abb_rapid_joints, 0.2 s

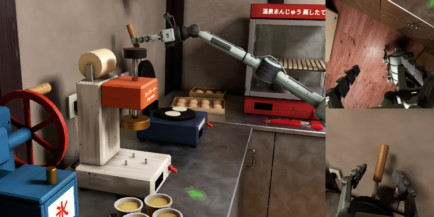R joints -42 122 56 30 111 -36 -11, 679 -799 409, 89 -42 -18, -43 -90 -8, 78. L joints 161 32 -132 81 -37 105 -146, 467 215 315, 0 0 -100, 0 -100 0, 116. Torso joints 233. Camera 1135 763 563, -33 -90 -27, -94 34 2
T_ROB_R: MoveAbsJ [-41.9,121.8,56.0,29.7,110.8,-36.4,-10.6], vmax, fine, tool0;
T_ROB_R: g_MoveTo 77.8;
T_ROB_L: MoveAbsJ [160.5,31.9,-132.0,81.3,-37.1,105.4,-145.7], vmax, fine, tool0;
T_ROB_L: g_MoveTo 116.0;
Set_torso [232.9];

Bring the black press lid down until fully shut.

T_ROB_R: MoveAbsJ [-44.0,123.2,57.3,26.6,112.7,-36.5,-12.8], vmax, fine, tool0;
